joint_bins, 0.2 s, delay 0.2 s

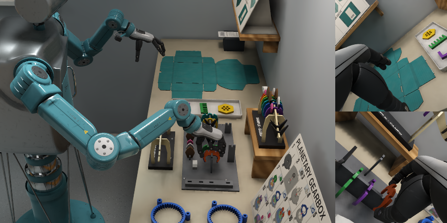R joints 58 37 -48 88 28 -72 47, 639 -271 81, 8 -2 -100, 98 -16 9, 33, tips 15 13 124, 15 79 125, 6 43 67. L joints 24 39 3 137 33 -96 26, 471 307 187, 21 0 -98, -98 0 -21, 96, tips 15 12 123, 21 -106 124, 4 -106 125. Torso joints 278. Base. Camera 360 -1424 1013, 9 84 -54, 99 -11 0

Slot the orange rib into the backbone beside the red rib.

128 124 127 156 123 102 143 48 128 128 128 128 128 128 128 128 128 128 128 128 128 128 128 128 255 128 128 128 128 128 128 128 128 128 128 128 128 128
